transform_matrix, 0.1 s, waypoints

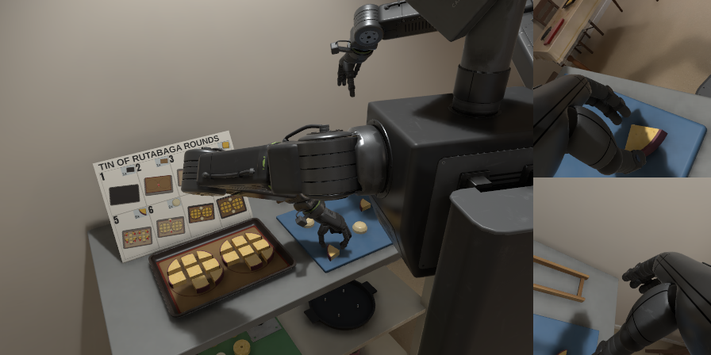R 568 21 430, 0 0 -100, 100 0 0, 81, tips 13 -10 103, 18 89 104, 3 90 105, -11 90 102, -24 88 86. L 375 103 50, 0 0 -100, 18 98 0, 38, tips 12 -14 105, 20 -65 105, 5 -65 106, -8 -34 56, -18 -32 50. Base. Camera -439 359 781, 85 -9 -51, -14 -99 -6
right matrix: 0.000 1.000 -0.002 0.568 1.000 0.000 -0.002 0.021 -0.002 -0.002 -1.000 0.430; gripper: 0.081; thumb: 0.013 -0.010 0.103; index: 0.018 0.089 0.104; middle: 0.003 0.090 0.105; ring: -0.011 0.090 0.102; little: -0.024 0.088 0.086
left matrix: -0.984 0.178 -0.003 0.375 0.178 0.984 0.003 0.103 0.004 0.003 -1.000 0.050; gripper: 0.038; thumb: 0.012 -0.014 0.105; index: 0.020 -0.065 0.105; middle: 0.005 -0.065 0.106; ring: -0.008 -0.034 0.056; little: -0.018 -0.032 0.050
base: 0.000 0.000 0.000

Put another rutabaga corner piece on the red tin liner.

right matrix: 0.000 1.000 -0.001 0.568 1.000 0.000 -0.001 0.021 -0.001 -0.001 -1.000 0.430
left matrix: -0.985 0.173 -0.001 0.375 0.173 0.985 -0.002 0.103 0.001 -0.002 -1.000 0.030; gripper: 0.039; index: 0.020 -0.064 0.105; middle: 0.005 -0.066 0.106; ring: -0.008 -0.034 0.055; little: -0.017 -0.032 0.050
base: 0.000 0.000 0.001
